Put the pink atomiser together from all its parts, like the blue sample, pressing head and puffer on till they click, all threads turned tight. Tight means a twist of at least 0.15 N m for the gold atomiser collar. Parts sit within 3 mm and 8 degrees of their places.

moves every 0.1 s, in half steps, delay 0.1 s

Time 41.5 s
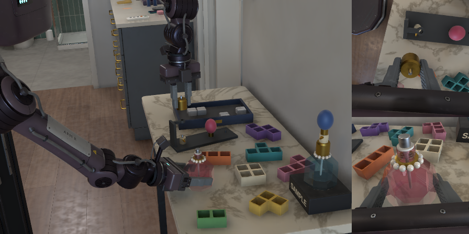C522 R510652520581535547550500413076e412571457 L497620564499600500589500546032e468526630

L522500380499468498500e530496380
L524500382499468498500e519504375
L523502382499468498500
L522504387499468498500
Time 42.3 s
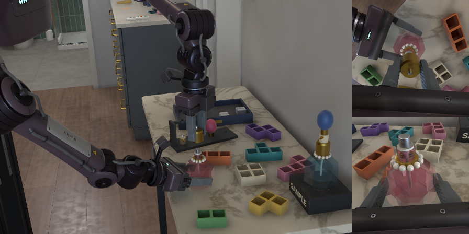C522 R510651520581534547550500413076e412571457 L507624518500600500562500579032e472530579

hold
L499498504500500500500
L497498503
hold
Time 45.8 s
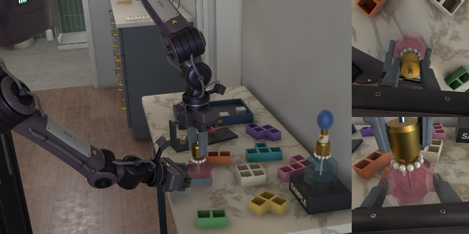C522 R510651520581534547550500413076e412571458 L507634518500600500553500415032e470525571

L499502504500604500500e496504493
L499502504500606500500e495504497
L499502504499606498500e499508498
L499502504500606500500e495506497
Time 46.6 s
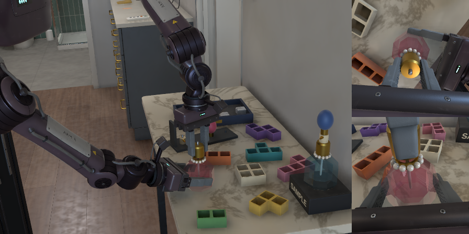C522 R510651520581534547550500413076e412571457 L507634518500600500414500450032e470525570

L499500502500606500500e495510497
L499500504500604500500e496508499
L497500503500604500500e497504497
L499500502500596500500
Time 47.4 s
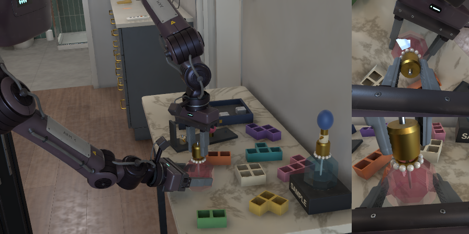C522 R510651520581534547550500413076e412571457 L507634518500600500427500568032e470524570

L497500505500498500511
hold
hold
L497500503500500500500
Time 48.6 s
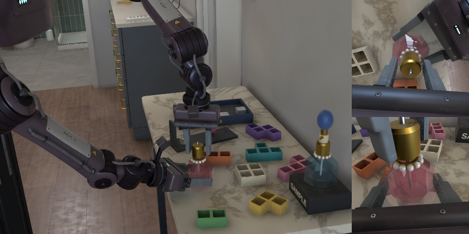C522 R510651519581534547550500413076e412571457 L507634518500600500401500511043e470528571

L497500503499396498500
L497500503500396500500
L499498502500396500500
L499498502500396500500
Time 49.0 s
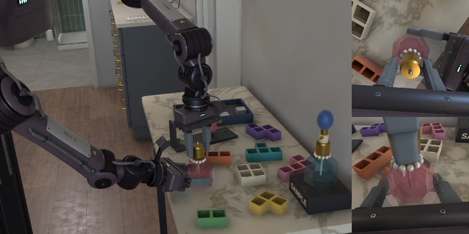C522 R510651519582534547550500413076e412571457 L507634518500600500423500436043e469533573

L497498503500396500500
L497498505500396500500
L497498503500396500500
L497498503500396500500
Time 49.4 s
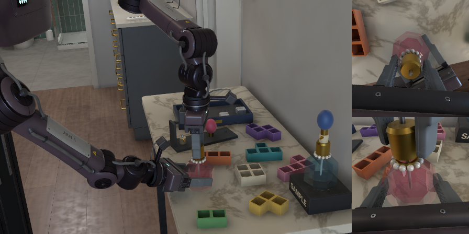C522 R510651519582534547550500413076e412571457 L507634518500600500492500400043e468537574

L496498501500396500500
L497498503500396500500
L497498503500396500500
L497498505500398500500
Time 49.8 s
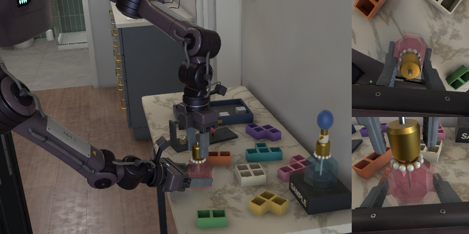C522 R510651519582534547550500413076e412571457 L507634518500600500566500425043e467540574

L497498503500396500500
L496498501500396500500
L496498501500396500500
L497500503500396500500
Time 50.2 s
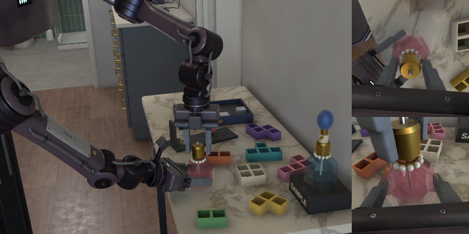C522 R510651519582534547550500413076e412571457 L507634518500600500600500495043e465544575

L499500504500396500500
L499498502500396500500
L496498501500404500500
L497498503500440500500
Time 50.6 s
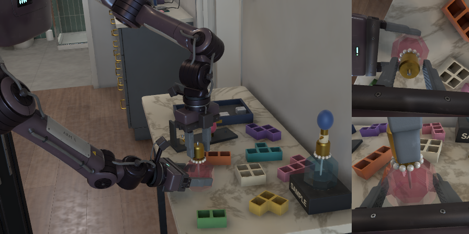C522 R510651519582534547550500413076e412571457 L507634518500600500574500567043e464547576

hold
hold
L497498503500500500480
hold
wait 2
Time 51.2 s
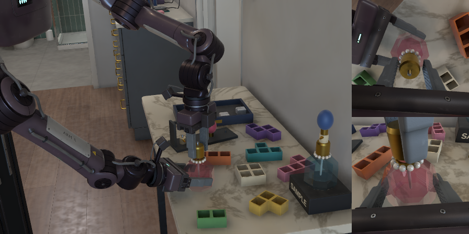C522 R510651519582534547550500413076e412571457 L507634518500600500561500580043e463548576

hold
hold
L499496502499508498500
L499498502499544498500
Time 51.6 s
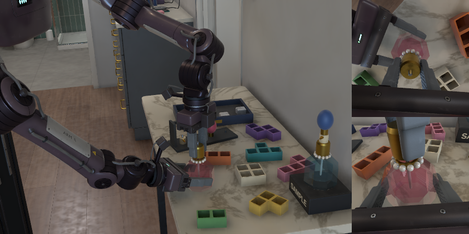C522 R510651519582534547550500413076e412571457 L507634518500600500561500579032e463548576

L499498502500584500500
L499498502500602500500
L499498502499604498500
L499498502500604500500
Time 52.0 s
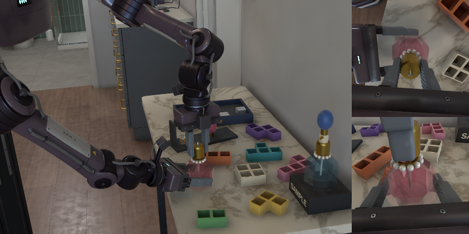C522 R510651519582534547550500413076e412571457 L507634518500600500593500537032e464546575

L499498502500604500500
L497498503499604498500
L497498503500604500500
L499498502500604500500
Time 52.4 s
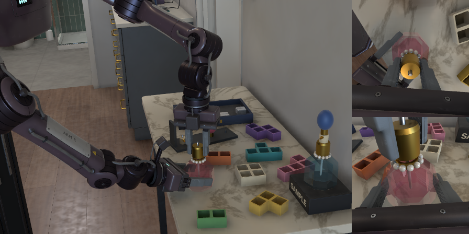C522 R510651519582534547550500413076e412571457 L507635518500600500591500460032e465543575

L497498503500604500500e506478490
L497498503500604500500
L497498503500606500500
L497498503500606500500
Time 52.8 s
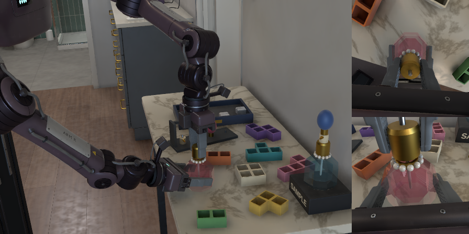C522 R510651519582534547550500413076e412571457 L507635518500600500535500406032e467539574

L497498505500604500500
L497498505500604500500
L497498503500604500500
L499498504500604500500
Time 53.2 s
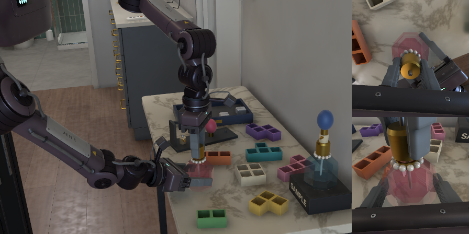C522 R510651519582534547550500413076e412571457 L507635518500600500457500410032e468536574

L497498505500604500500
L499498504500604500500
L499498504500604500500
L499498504500604500500
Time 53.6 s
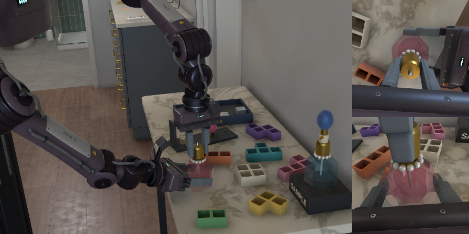C522 R510651519582534547550500413076e412571457 L507635518500600500405500468032e469532572

L499498504499604498500
L499498504499604498500
L499498504500596500500
L499498504500558500500
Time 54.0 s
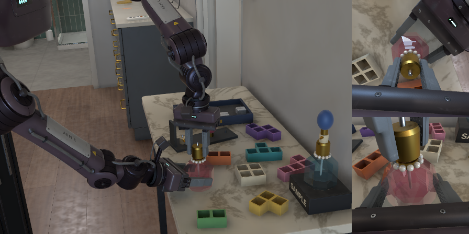C522 R510651519582534547550500413076e412571457 L507635518500600500411500546032e470526571

L499498504499520498500
hold
hold
L499496504500498500510
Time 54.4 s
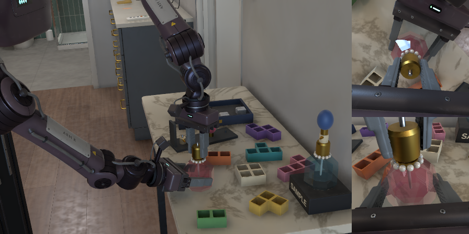C522 R510651519582534547550500413076e412571457 L507635518500600500427500568032e470525570

hold
hold
hold
L498500501500494500500
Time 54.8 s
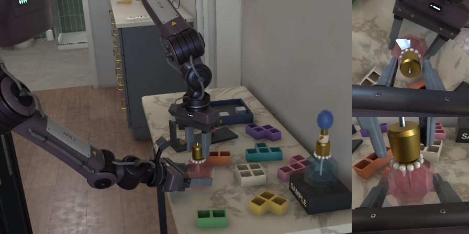C522 R510651520581534547550500413076e412571457 L507635518500600500426500568042e470524570

L498500501500456500500
L496498501500416500500
L497498505500398500500
L497498505500396500500
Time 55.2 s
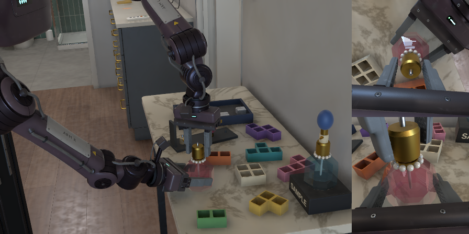C522 R510651520581534547550500413076e412571457 L507635518500600500405500531042e470527571

L497500503500396500500
L499500502502396499500
L497498503500396500500
L495498503500396500500
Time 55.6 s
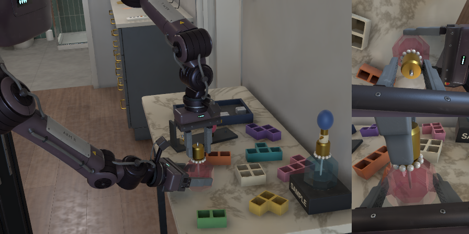C522 R510651520582534547550500413076e412571457 L507635518500600500412500453042e469532572

L497498505500396500500
L497500503500396500500
L499498502500396500500
L499498502500396500500
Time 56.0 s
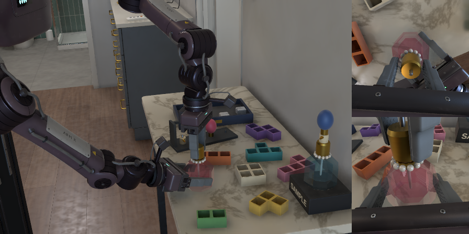C522 R510651520582534547550500413076e412571457 L507635518500600500472500404042e468536574

L497498503500396500500
L497498503500396500500
L497500503500396500500
L497498503502396499500
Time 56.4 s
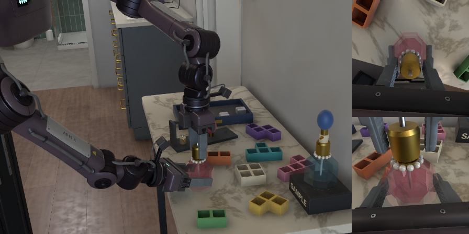C522 R510651519582534547550500413076e412571457 L507635518500600500550500413042e467540575

L497498503500396500500
L496498501500396500500
L497500505500396500500
L497498503500396500500
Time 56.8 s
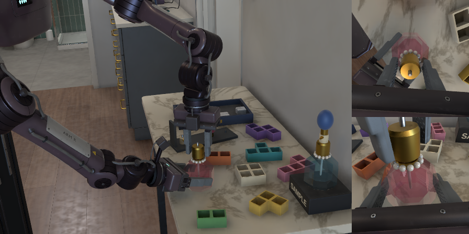C522 R510651519582534547550500413076e412571457 L507635518500600500597500475042e465543575

L497498503500396500500
L498498501500396500500
L497498503500396500500
L497498503500404500500
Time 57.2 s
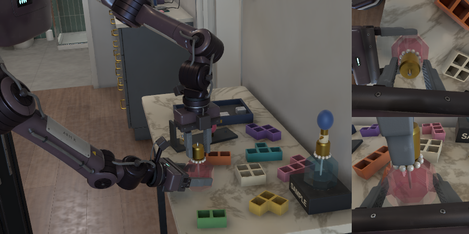C522 R510651519582534547550500413076e412571457 L507635518500600500585500552042e464547575

L497498503500440500500
L499498502
L499498502
L499498502499500498480
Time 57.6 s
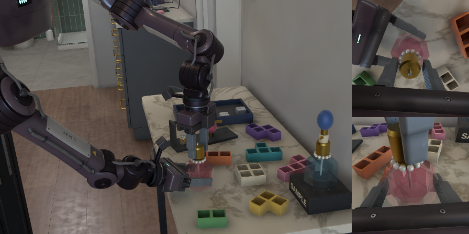C522 R510651519582534547550500413076e412571457 L507635518500600500561500579042e463549575

hold
hold
hold
hold
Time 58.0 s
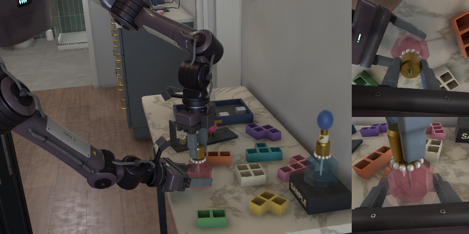C522 R510651519582534547550500413076e412571457 L507635518500600500561500579032e463549576

hold
L497498505500508500500
L497498505500544500500
L497498503500584500500
L497498503500602500500
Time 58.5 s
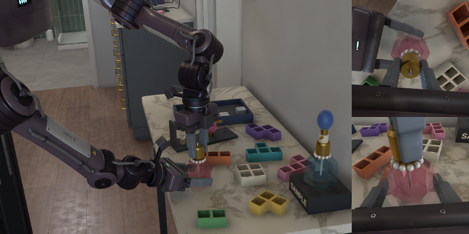C522 R510651519582534547550500413076e412571457 L507635518500600500578500563032e463548576

L497498505500604500500
L499498504500604500500
L499498504500604500500
L499498504502604499500
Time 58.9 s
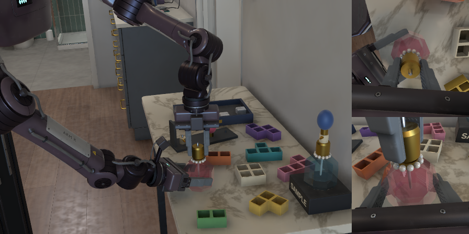C522 R510651520582534547550500413076e412571457 L507635518500600499599500488032e465545576

L499498504502604499500e504476484
L499498504500604500500
L499498504500604500500
L499498504501604498500
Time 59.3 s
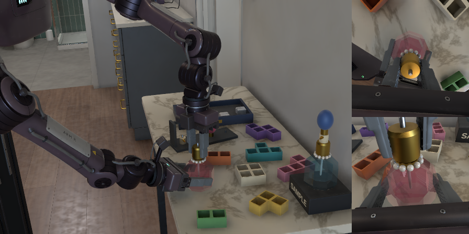C522 R510651520582534547550500413076e412571458 L507635518499600499561500421032e466541574

L499498504501606498500
L499498504500606500500
L499498502500604500500
L499498502499604498500
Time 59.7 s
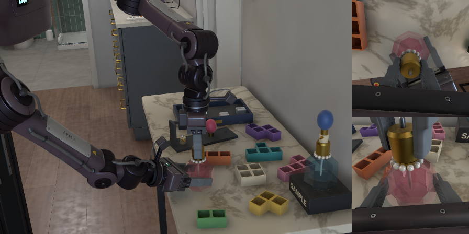C522 R510651520582534547550500413076e412571458 L507635518499600500485500401032e467538574

L499498502499604498500
L499498502499604498500
L499498502500604500500
L499498502500604500500
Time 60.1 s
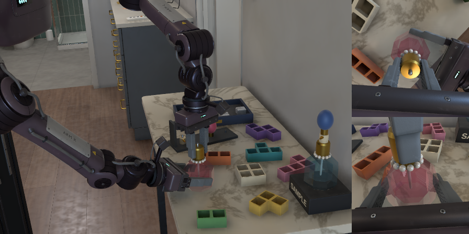C522 R510651520582534547550500413076e412571458 L507635518500600500419500442032e468534573

L499498502499604498500
L499498502499604498500
L499498502500604500500
L499498502500604500500
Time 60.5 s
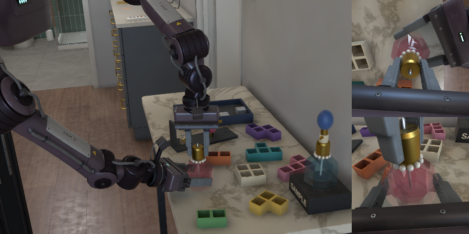C522 R510651520582534547550500413076e412571458 L507635518500600500402500517032e469530571

L499498502500596500500
L499498502500560500500
L499498502500520500500
hold
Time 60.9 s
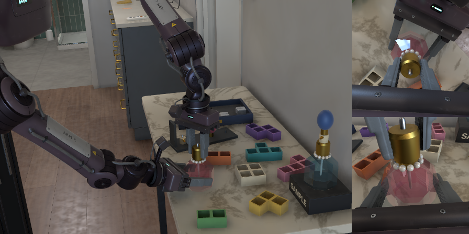C522 R510651520582534547550500413076e412571458 L507635518500600500426500568032e469526569

hold
L497498503500500500510
hold
hold
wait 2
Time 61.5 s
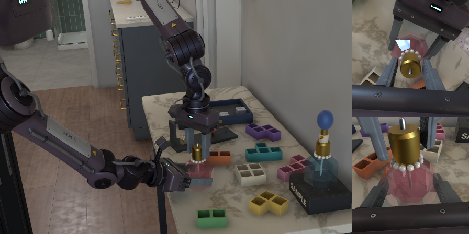C522 R510651520582534547550500413076e412571458 L507635518500600500427500568042e469526569

hold
L499498502500476500500
L499498502500434500500
L497500503498404501500
L497500505499396498500
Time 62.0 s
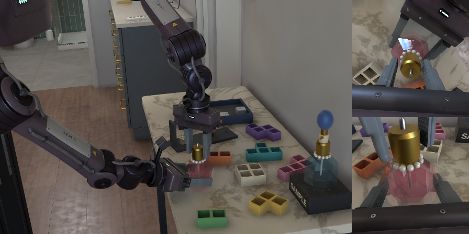C522 R510651519582534547550500413076e412571458 L507635517500600500413500549042e469527570

L497498505500396500500
L497498503500396500500
L499498502500396500500
L497498503500396500500
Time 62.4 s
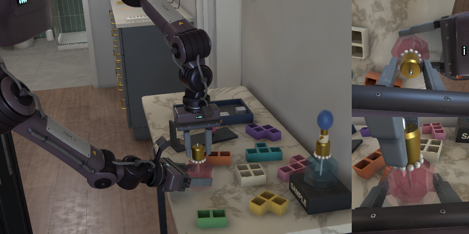C522 R510651519582534547550500413076e412571458 L507635518500600500404500471042e469532572

L497498503500396500500
L497498503500396500500
L497500503500396500500
L499498502500396500500
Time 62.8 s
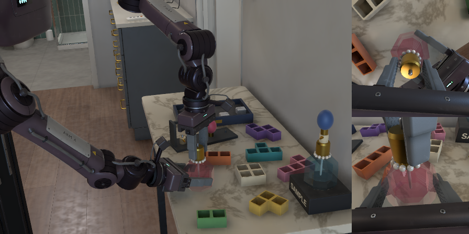C522 R510651519582534547550500413076e412571457 L507635518500600500454500411042e468536573

L497498503500396500500
L497498503500396500500
L497500503500396500500
L497498503500396500500
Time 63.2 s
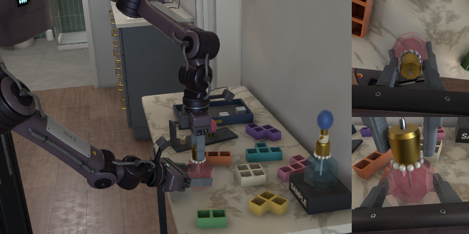C522 R510651519582534547550500413076e412571457 L507635518500600500532500405042e467540574

L497498503502396499500
L499498502500396500500
L497498503500396500500
L497498505500396500500
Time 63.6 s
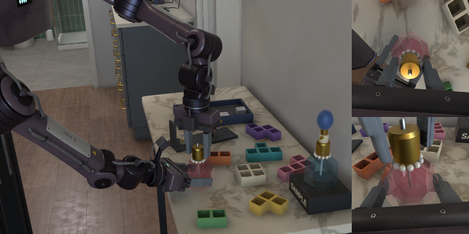C522 R510651519582534547550500413076e412571458 L507635517500600500590500457042e465543574

L497498503500398500500
L499498502500396500500
L496498501500396500500
L497498503500396500500
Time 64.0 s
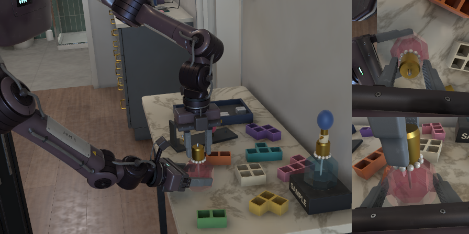C522 R510651519582534547550500413076e412571457 L507635518500600500594500534042e464547575

L497498503500420500500
L499498502499462498500
hold
L497498505500500500500
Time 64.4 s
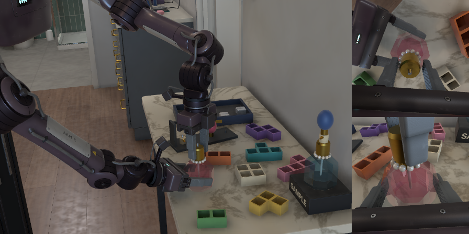C522 R510651519582534547550500413076e412571457 L507635518500600500561500579042e462549575

L497498503500502500480
hold
hold
hold
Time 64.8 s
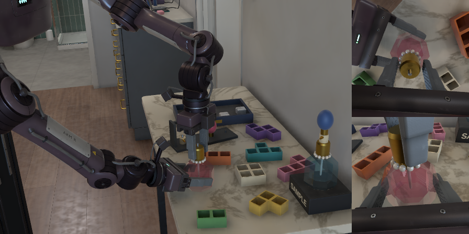C522 R510651519582534547550500413076e412571458 L507635518500600500561500579042e462549576

hold
hold
L499498504500524500500
L499498504500566500500
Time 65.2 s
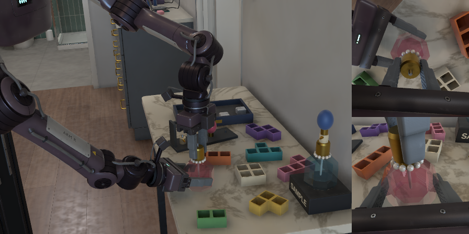C522 R510651519582534547550500413076e412571458 L507635518500600500561500579032e462549576

L499498504500596500500e510476489
L499498504500604500500
L499498502500604500500
L497498503500606500500
